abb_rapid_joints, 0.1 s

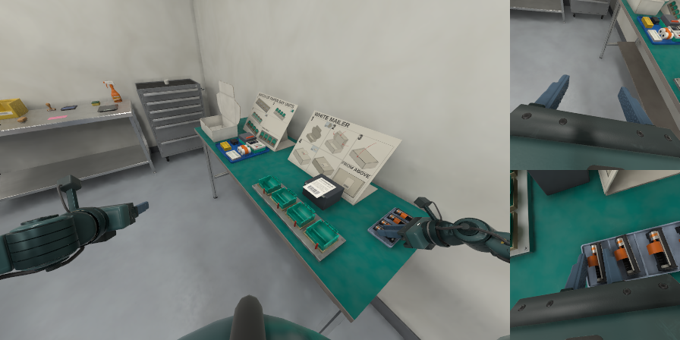R joints 11 85 -41 92 -62 26 -49, 452 -461 32, 58 32 -75, 48 -88 -1, 27. L joints 81 86 -98 142 -160 66 85, 433 335 192, 80 16 -58, 19 -98 -1, 83. Torso joints 402. Base. Camera 117 -3 546, 81 -2 -59, -3 -100 0
T_ROB_R: MoveAbsJ [11.2,84.9,-41.5,92.4,-61.7,25.6,-49.3], vmax, fine, tool0;
T_ROB_R: g_MoveTo 26.7;
T_ROB_L: MoveAbsJ [81.3,86.4,-98.3,141.8,-159.6,66.4,84.8], vmax, fine, tool0;
T_ROB_L: g_MoveTo 83.0;
Set_torso [402.3];
Set_base [0.0,0.0,0.0];

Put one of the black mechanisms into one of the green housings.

T_ROB_R: MoveAbsJ [11.6,88.5,-40.9,95.3,-60.9,25.9,-47.3], vmax, fine, tool0;
T_ROB_R: g_MoveTo 14.7;
Set_base [0.1,0.1,0.0];
